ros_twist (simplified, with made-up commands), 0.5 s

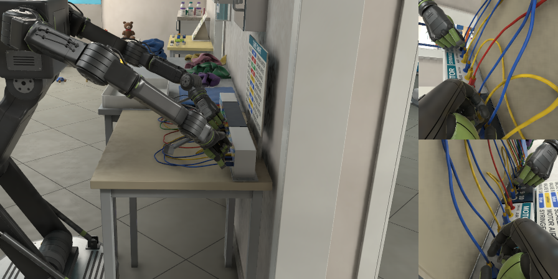R 642 -293 34, 60 -2 -80, 2 100 -1, 6, tips 18 32 107, 18 62 107, 6 44 73, -10 41 63, -21 39 58. L 644 -11 36, 59 -1 -81, 1 100 0, 5, tips 17 -32 108, 18 -60 107, 6 -43 73, -10 -40 65, -21 -39 59. Base. Camera 498 -1598 597, 7 94 -34, 100 -6 3

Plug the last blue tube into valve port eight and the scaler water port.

right_twist: {linear: {x: -0.015, y: -0.002, z: 0.018}, angular: {x: 0.00, y: 0.00, z: -0.01}}
right_gripper: {position: 0.006}
right_thumb: {thumb_x: -0.001, thumb_y: 0.000, thumb_z: -0.002}
right_index: {index_x: 0.000, index_y: 0.000, index_z: 0.000}
right_middle: {middle_x: 0.000, middle_y: 0.000, middle_z: 0.000}
right_ring: {ring_x: 0.000, ring_y: 0.000, ring_z: 0.005}
right_little: {little_x: 0.000, little_y: -0.001, little_z: 0.002}
left_twist: {linear: {x: -0.009, y: 0.000, z: 0.020}, angular: {x: 0.00, y: 0.00, z: 0.00}}
left_gripper: {position: 0.008}
left_thumb: {thumb_x: 0.000, thumb_y: -0.001, thumb_z: -0.002}
left_index: {index_x: 0.000, index_y: -0.002, index_z: 0.001}
left_middle: {middle_x: 0.000, middle_y: 0.000, middle_z: 0.002}
left_ring: {ring_x: 0.000, ring_y: 0.000, ring_z: 0.002}
left_little: {little_x: 0.000, little_y: 0.000, little_z: 0.000}
cmd_vel: {linear: {x: 0.000, y: 0.000}, angular: {z: 0.000}}
